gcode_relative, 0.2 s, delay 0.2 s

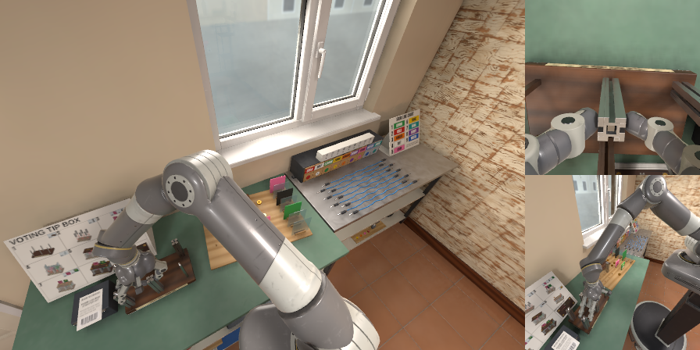R 361 516 144, 0 3 -100, -33 94 2, 21, tips 0 -24 175, 30 95 176, 0 20 178, -30 105 172. Base. Camera 21 144 962, 71 -11 -70, -15 -99 0

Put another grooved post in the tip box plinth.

G91 G1 X0.0 Y0.0 Z0.0 A0.0 B0.0 C0.0 S34.0
M100 (thumb) 0.0 -1.0 0.0
M100 (index) 0.0 13.1 -7.8
M100 (middle) 0.0 2.6 0.0
M100 (ring) 0.0 7.1 -6.0
